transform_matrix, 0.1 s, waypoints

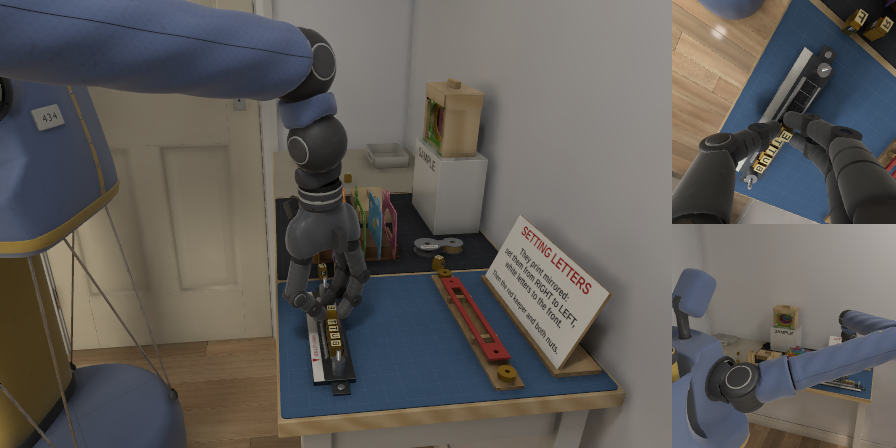R 735 -362 49, 4 9 -100, 77 63 9, 6, tips 0 -15 175, 15 9 176, -15 17 178. Base. Camera 793 -1012 481, -6 91 -41, 100 7 0
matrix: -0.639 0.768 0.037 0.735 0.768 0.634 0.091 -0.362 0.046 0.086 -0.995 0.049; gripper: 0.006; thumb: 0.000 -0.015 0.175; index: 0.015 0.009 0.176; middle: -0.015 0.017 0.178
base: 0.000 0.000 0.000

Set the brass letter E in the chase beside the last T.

matrix: -0.641 0.767 0.031 0.734 0.766 0.636 0.089 -0.362 0.048 0.081 -0.996 0.041; gripper: 0.000; thumb: 0.000 -0.009 0.173; middle: -0.015 0.006 0.174
